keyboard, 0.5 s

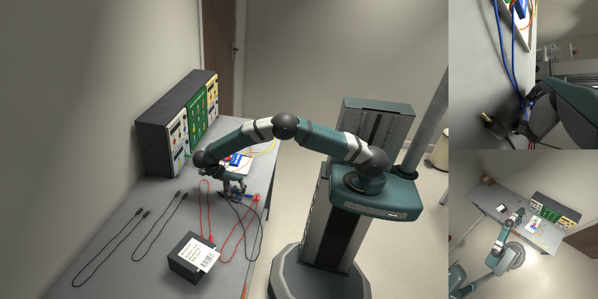R 62 857 845, 28 81 -51, 88 0 48, 2, tips 18 34 105, 18 59 107, 7 44 67. Base. Camera 857, 0 58 81, 100 0 0

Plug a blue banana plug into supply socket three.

> r27 x2 middle 0 1 -4
